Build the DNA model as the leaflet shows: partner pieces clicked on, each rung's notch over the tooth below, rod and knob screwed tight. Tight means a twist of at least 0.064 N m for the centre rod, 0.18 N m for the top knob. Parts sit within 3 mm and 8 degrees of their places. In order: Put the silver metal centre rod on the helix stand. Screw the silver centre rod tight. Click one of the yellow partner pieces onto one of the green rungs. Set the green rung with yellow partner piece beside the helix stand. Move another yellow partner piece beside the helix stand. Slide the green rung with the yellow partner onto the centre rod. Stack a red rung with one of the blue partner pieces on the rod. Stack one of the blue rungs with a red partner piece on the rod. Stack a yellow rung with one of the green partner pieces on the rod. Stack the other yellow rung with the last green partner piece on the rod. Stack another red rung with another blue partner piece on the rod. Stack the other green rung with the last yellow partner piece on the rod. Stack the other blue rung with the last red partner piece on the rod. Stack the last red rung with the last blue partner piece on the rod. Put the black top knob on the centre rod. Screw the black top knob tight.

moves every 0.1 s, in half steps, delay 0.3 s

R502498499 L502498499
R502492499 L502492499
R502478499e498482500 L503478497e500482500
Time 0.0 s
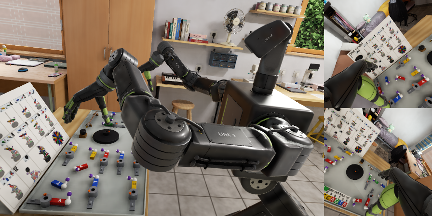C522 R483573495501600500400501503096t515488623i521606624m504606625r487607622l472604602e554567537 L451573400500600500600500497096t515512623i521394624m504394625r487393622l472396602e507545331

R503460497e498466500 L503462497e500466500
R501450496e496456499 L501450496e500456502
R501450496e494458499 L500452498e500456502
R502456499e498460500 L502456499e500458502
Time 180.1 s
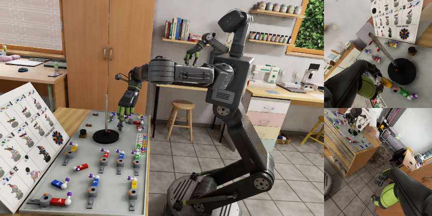C522 R564558635501600499405500469032t515523624i524570626m506570625r490540566l479539560e654540647 L469603475500600501530499595023t514472623i524433625m506435624r490459560l478460555e507535432

Lr500500502l500500501
hold
Lr500501501
Lr500501501l501501501
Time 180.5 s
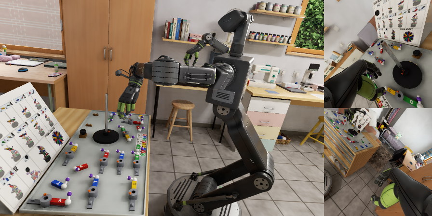C522 R564558635501600499405500469032t515523624i524570626m506570625r490540566l479539560e654540647 L470599471500600501530499595031t515476624i524431625m506430625r490459564l478460558e509535429

L502502500500504500500
L509516504500524500500
L517530506500544500500
L521542505500560500500
L523548506500568500500
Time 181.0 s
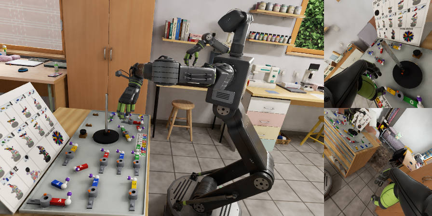C522 R564558635501600499405500469032t515523624i524570626m506570625r490540566l479539560e654540647 L470600472500600501531499595031t515476625i524431625m506430625r490460566l479460559e509535429

L519548505502570500500
L514544501502566500500
L508534494500552502500
L502522490501538502500
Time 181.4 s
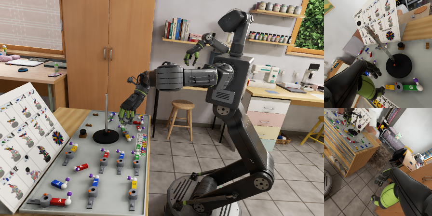C522 R564558635501600499405500469032t515523624i524570626m506570625r490540566l479539560e654540647 L474609473500600500567499574031t515476625i524431625m506430625r490460566l479461559e514539422

L500514492502520500500
L497508495
L499504498
hold
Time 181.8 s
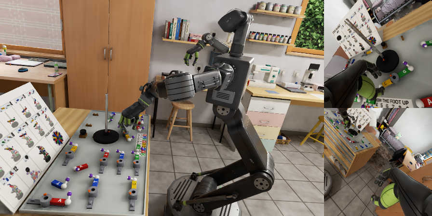C522 R564558635501600499405500469032t515523624i524570626m506570625r490540566l479539560e654540647 L475616473500600501591500541031t515476625i524431625m506430625r490460566l479461559e523543414

L500498500
hold
hold
L500502500t500498500m500501500
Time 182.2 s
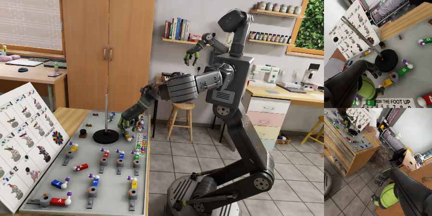C522 R564558635501600499405500469032t515523624i524570626m506570625r490540566l479539560e654540647 L475618472500600501592500539031t515476625i524431625m506430625r490460566l479461559e524544414

L498522501500502500500t501496499
L493544502500504500500t501491498i499503500m500504499r500500498l500500499
L494546501t500497499i500501500m500501499r500500499l500501500
L498538500t500494499i500503500m500503499r500500498l500500499
L502524500t499505501i500500501m500499500r500500501l500500501
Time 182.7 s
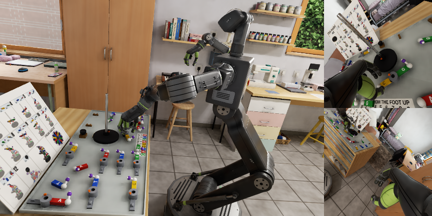C522 R564558635501600499405500469032t515523624i524570626m506570625r490540566l479539560e654540647 L475621472500600501592500538028t515473624i524431625m506431625r490460566l479461559e523544414

L502514500m500499501
Li500499500m500499501
hold
L500502498
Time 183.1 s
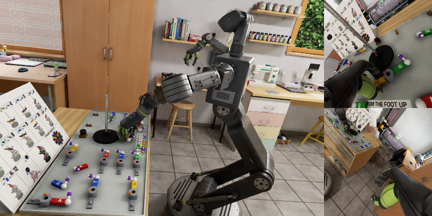C522 R564558635501600499405500469032t515523624i524570626m506570625r490540566l479539560e654540647 L474629472500600501593500538023t515471624i524433626m506433624r490460565l478461559e520545417

hold
Lt501495500i500504500m500505500
hold
L500500500i500505500m500505500
Lt500495500i500505500m500505500
Lt500495500i500505500m500505500
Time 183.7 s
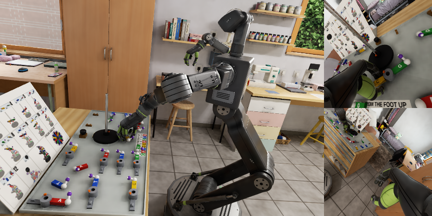C522 R564558635501600499405500469032t515523624i524570626m506570625r490540566l479539560e654540647 L474629472500600501593500538026t515474624i524433625m506433625r490460566l478461560e519545417

Lt500495500i500505500m500505500
Lt501493500i500505500m500505500
Lt501495499i500505500m500505500
Lt501493498i500502499m500502499
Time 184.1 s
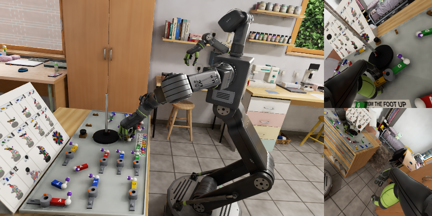C522 R564558635501600499405500469032t515523624i524570626m506570625r490540566l479539560e654540647 L474629473500600501593500538017t514471625i524439625m506440625r490460566l478461560e519545417

Lt502484495i499505498m499505497r500499498l501500498
L500502498t502476492i498508496m499508495r500500497
Lt502475491i498510496m499509495r500500497l501500497
Lm500510495r500500497
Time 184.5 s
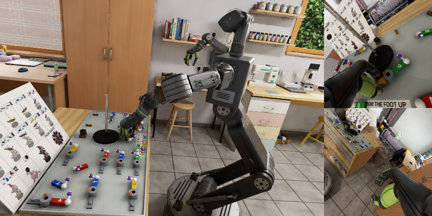C522 R564558635501600499405500469032t515523624i524570626m506570625r490540566l479539560e654540647 L474629473500600501593500538013t515471625i524443626m506443626r490460566l478461560e519545417

L499498498r500500497l501500497
L501478496500502500500r500500497
L505458489r500500497l500500498
L523450456500506500500r500499497l500500498
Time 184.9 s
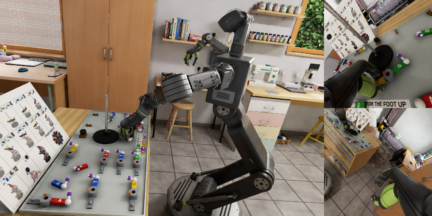C522 R564558635501600499405500469032t515523624i524570626m506570625r490540566l479539560e654540647 L474629473500600501593500538011t515469624i524443625m506443625r490460562l479461556e519545417

L542452422500510500500
L554460400500512500500r500499498l500499498
L556468392500514502500
L552474391500514500500
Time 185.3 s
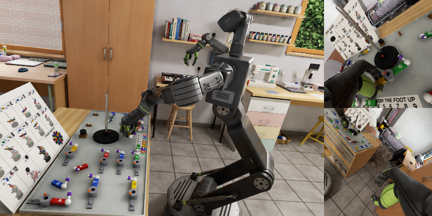C522 R563558635501600499405500469032t515523624i524570626m506570625r490540566l479539560e654540647 L477621466500600501594500534011t515468624i524443625m507443625r490460559l479461553e528545411

L546482388500514500500t503477492r499499499l500499499
L535496383500514500500
L524508384500514500500
L512520400500514500500r500499499l500499499
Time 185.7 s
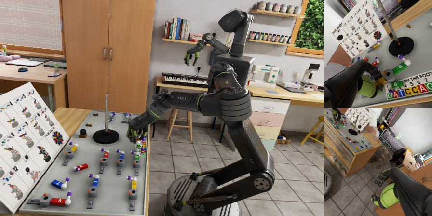C522 R564558635500600499405500469032t515523624i524570626m506570625r490540566l479539560e654540647 L489614442500600501597500525011t515468624i524443625m507443625r490459557l479460552e563547398

L503528422500512500500
L494528451500508500500
L491524477500506500500
L491518494
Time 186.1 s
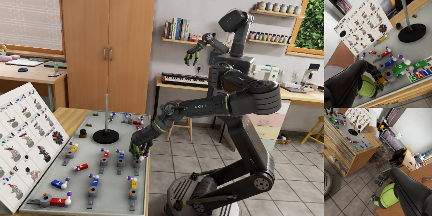C522 R564558635500600499405500469032t515523624i524570626m506570625r490540566l479539560e654540647 L494617419499600501599500514011t515468624i524443625m507443625r490458556l478458551e583539398

L494510499
L496504499
hold
hold
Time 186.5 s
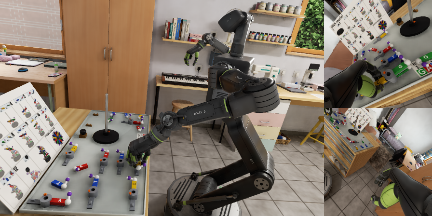C522 R564558635501600499405500469032t515523624i524570626m506570625r490540566l479539560e654540647 L492622414499600501599500510011t515468624i524443625m507443625r490458556l478458550e581537398

hold
L500500502
L488494499498510500500
L468482496498524500500e459464500
L451476488500532500500e448462502
L446476476500530500500e459492500
